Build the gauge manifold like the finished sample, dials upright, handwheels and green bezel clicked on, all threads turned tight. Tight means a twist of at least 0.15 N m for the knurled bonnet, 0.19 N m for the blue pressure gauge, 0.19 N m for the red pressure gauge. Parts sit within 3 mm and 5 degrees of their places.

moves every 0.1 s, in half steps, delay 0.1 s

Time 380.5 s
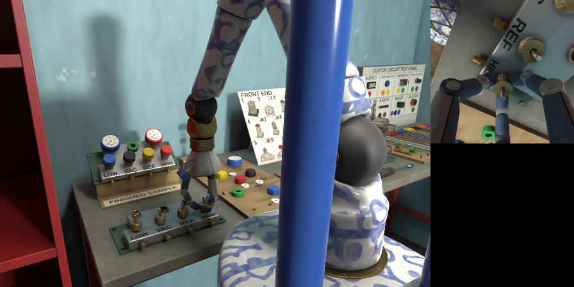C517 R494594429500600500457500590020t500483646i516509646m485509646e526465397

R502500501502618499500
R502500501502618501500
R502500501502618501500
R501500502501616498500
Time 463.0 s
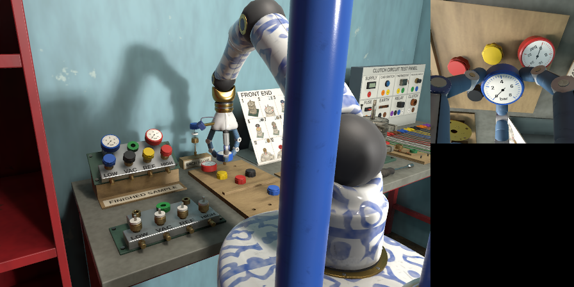C517 R508584497500600501482499598049t500468646i529517646m471516646e528486426

R453486429496386499500
R453486429496386499500
R453488429498384499500
R451490429498386501500
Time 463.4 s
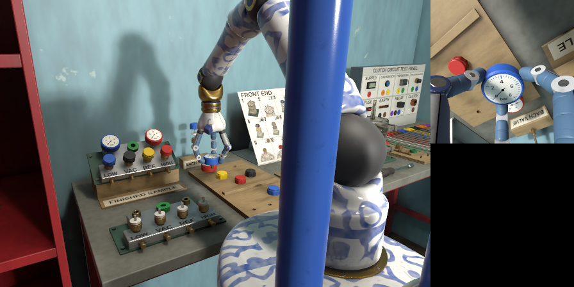C517 R498581481500600500413500549049t500468646i529517646m471516646e530478419

R451490429498384501500
R450490433498386499500
R448490432498386499500
R448490430498384499500
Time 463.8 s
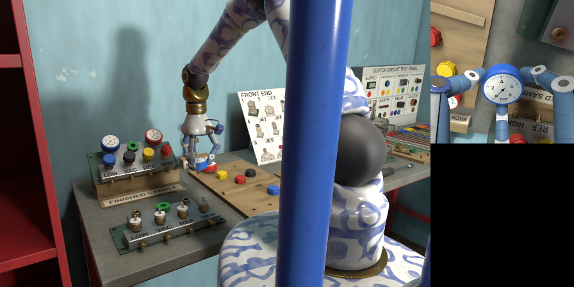C517 R487579466500600501406500465049t500468646i529517646m471516646e532473414

R450492433498386501500
R446492432498386501500e494496490
R443494433498386499500
R445494434500386500500
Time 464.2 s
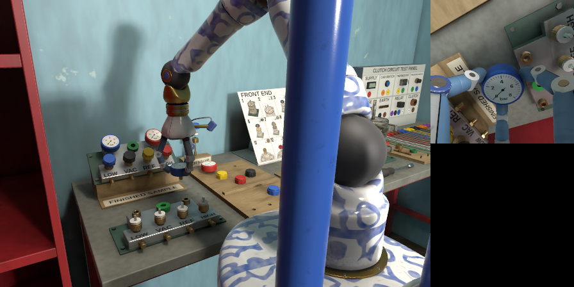C517 R476578450500600500466500406049t500468646i529517646m471516646e532472411

R445496434499384502500
R443498435498384501500m528486486
R442500439498386499500
R445500444500386500500
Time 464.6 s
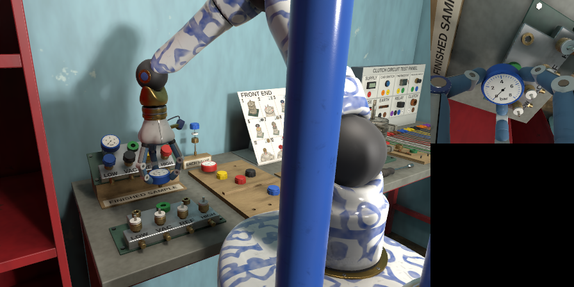C517 R464577436500600500551500414049t500468646i529517646m471516646e529473412

R451500452499396502500
R460502462498414501500e486528527
R475502477498444501500e494528529
R488500491499474502500e499516518
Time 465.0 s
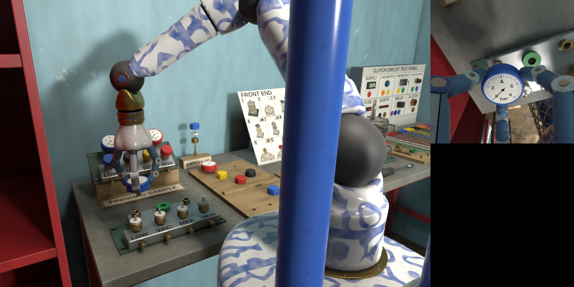C517 R453577425500600500596500473049t500468646i529516646m472516646e525478417

hold
hold
R502500501
R502510501
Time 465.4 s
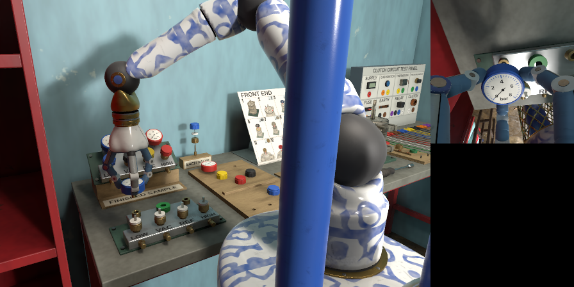C517 R451578424500600500599500485049t500468646i529516646m472516646e525480419

R502528499e499522520
R502538499e497530526
R502540501i472486487m527485487e493524519
R501530498
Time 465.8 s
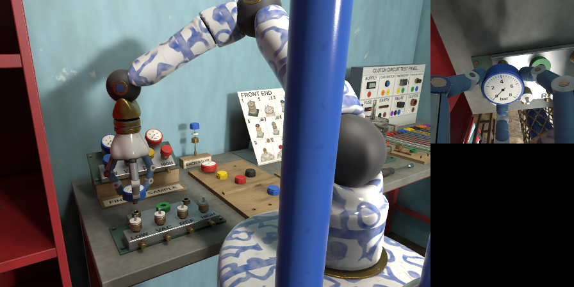C517 R452583424500600500599500484049t500468646i529516646m472516646e525484423

R501518498
R502510501
R502506501
hold
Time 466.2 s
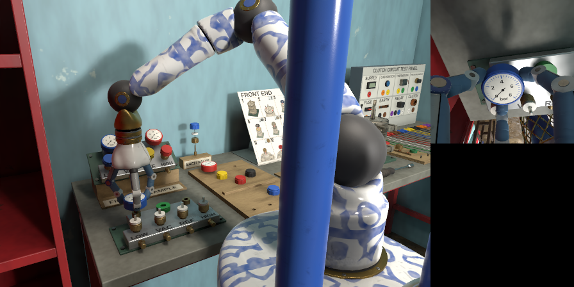C517 R452588424500600500599500484049t500468646i529517646m472516646e523486424

R500500500
hold
hold
R500504500
R500508500
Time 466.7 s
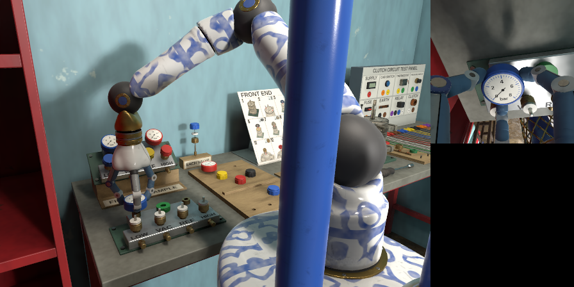C517 R452589424500600500599500484049t500468646i529517646m472516646e523487424

R500506500
R500504500500506500500
R500504500500540500500
R502504501500576500500
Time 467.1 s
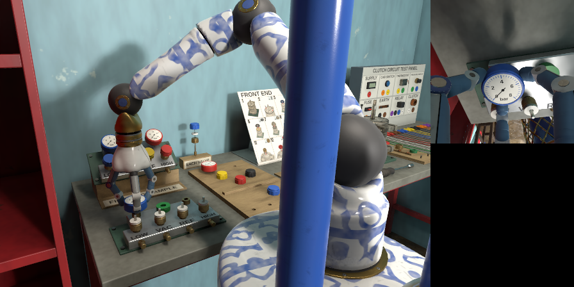C517 R452589424500600500598500479049t500469646i529517646m472516646e523487424

R502504501500600500500
R502504501501612498500
R502504501501616498500
R502504501500618500500
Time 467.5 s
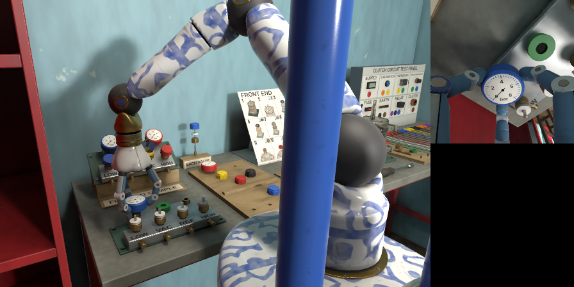C517 R452589424500600500557500418049t500468646i529516646m472516646e520483419

R502504501500616500500
R502504501501616498500
R502504499501618498500
R502504499501618498500
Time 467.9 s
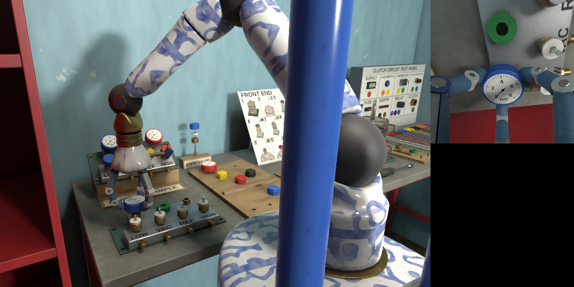C517 R452589424500600500474500403049t500468646i529517646m472516646e516479412

R502504499501616498500
R502504499501616498500
R502504499502618501500
R502504499500618500500
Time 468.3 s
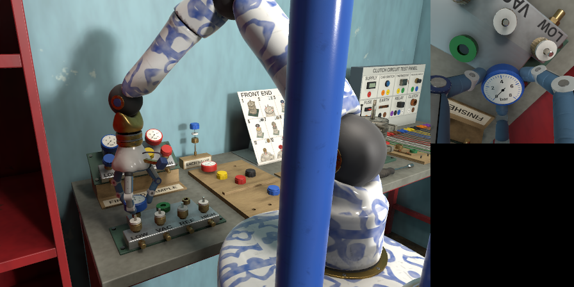C517 R452590424500600500409500458049t500468646i529517646m472516646e512476406

R502504501501616498500
R502504501501616498500
R502504499500616500500
R502504501500616500500
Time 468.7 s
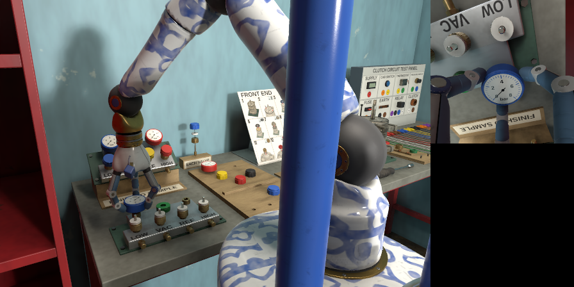C517 R452590424500600500409500542049t500469646i529517646m472516646e508475399

R502504501501618498500
R502504501501616498500
R502502501500616500500i471487487
R502502501502618501500
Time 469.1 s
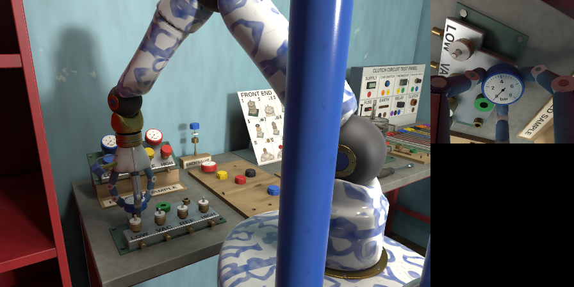C517 R452590424500600500472500596049t500469646i529516646m472516646e505474393

R502502501502618499500
R502502501500618500500
R503502503500616500500
R503502503502616501500
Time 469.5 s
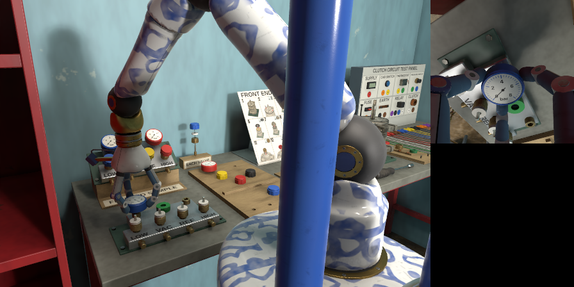C517 R452590424499600500556501583049t500468646i529517646m472516646e501475387

R504502501502618499500
R504502501502616501500
R503502503502608501500
R503502503500594500500
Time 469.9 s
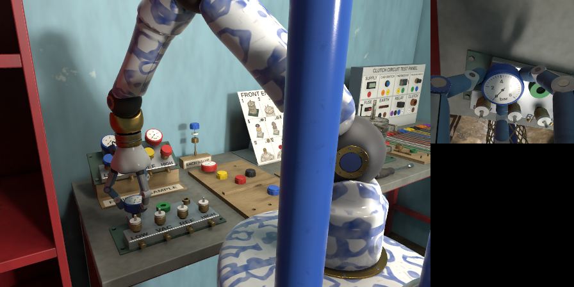C517 R452590424499600500599501513049t500468646i529516646m472516646e497476381

R504502501501558498500
hold
hold
hold
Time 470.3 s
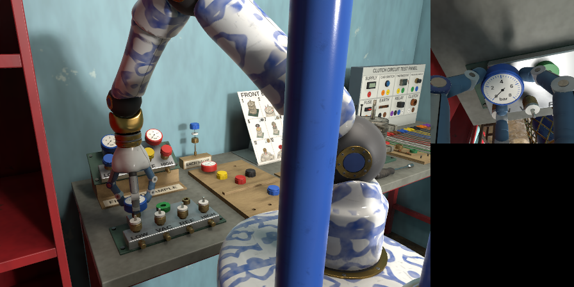C517 R452590424500600500598500478051t500467646i529517646m470516646e495477378

Rt500511497i485493495m515493495
Rt500500501i499500500m501500500
Rt500499500i501500500m499500500
Rt500499499i501501500m499501500
Rt500499499i501501500m499501500
Rt500498500i502502500m499502500
Rt500498500i503502500m498502500
Rt500498500
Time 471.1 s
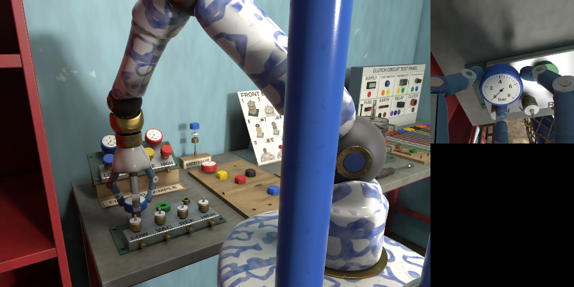C517 R452590424500600500598500478055t500464646i531518646m469517646e495477377

hold
hold
R500498500500480500500m499501500
R500496500500442500500t500499500i501500500
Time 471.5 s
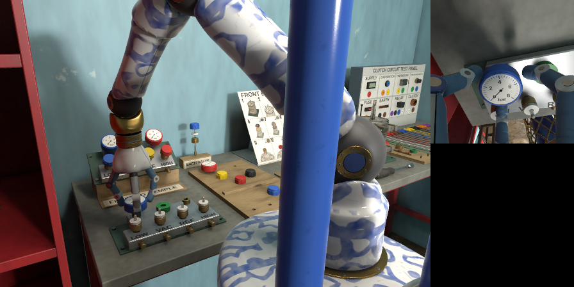C517 R452590424500600500598500480060t500462646i533519646m467518646e495477377

R502496501498410499500
R502498501498392499500
R500498500498388499500
R500498500498386499500
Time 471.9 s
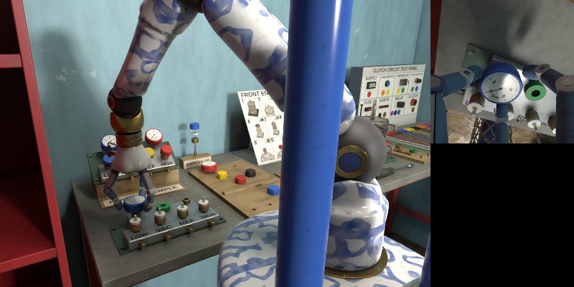C517 R452590424500600500589500546061t500461646i534519646m466519646e498476382

R500500500498384499500
R500502500498386499500
R500500500498384501500
R500498500498384501500
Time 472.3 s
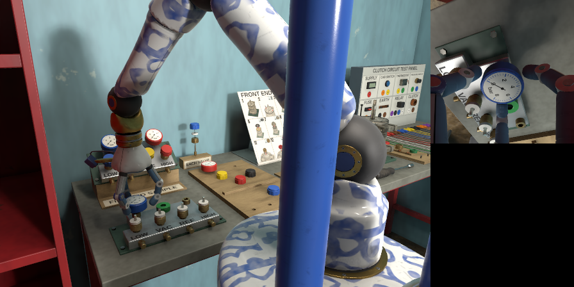C517 R452590424500600500522500598062t500461646i534519646m466519646e502474388

R500500500498384499500
R500500500498384499500
R500500500498386499500
R500500500500386500500
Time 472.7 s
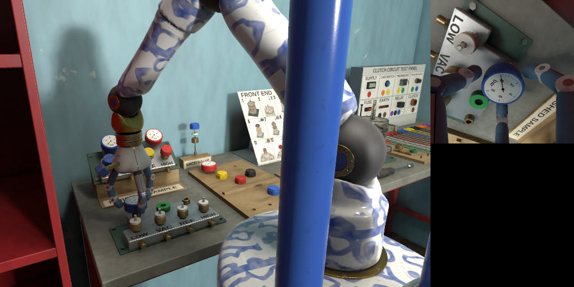C517 R452589424500600500440500580062t500461646i534519646m466519646e506474394

R500500500500384500500
R500500500498384499500
R500500500498386499500
R500500500498386499500
